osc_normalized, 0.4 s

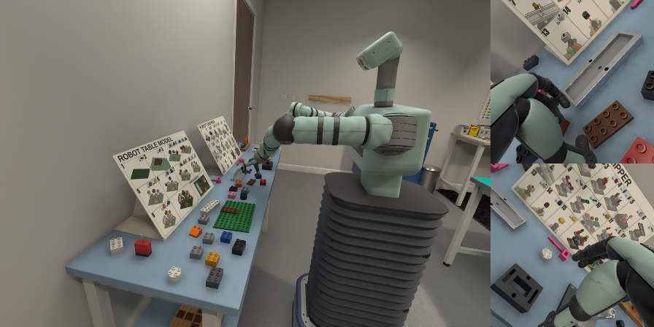R 440 -373 182, 0 0 -100, 100 0 0, 81, tips 13 -10 103, 18 89 104, 3 90 105. L 530 -88 47, -3 -14 -99, -98 17 0, 26, tips 13 -13 90, 13 -66 91, 5 -36 63. Base. Camera 352 948 483, 19 -92 -33, -98 -21 5

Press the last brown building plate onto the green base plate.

[0.000, 0.002, 0.001, 0.000, 0.000, 0.000, -1.00, 0.000, 0.000, 0.000, 0.000, 0.000, 0.000, 0.000, 0.000, 0.000, 0.000, -0.029, -0.028, -0.006, 0.003, 0.024, 0.36, 0.000, 0.000, 0.000, 0.000, 0.000, 0.000, 0.000, 0.000, 0.000, 0.000, 0.000, 0.000]
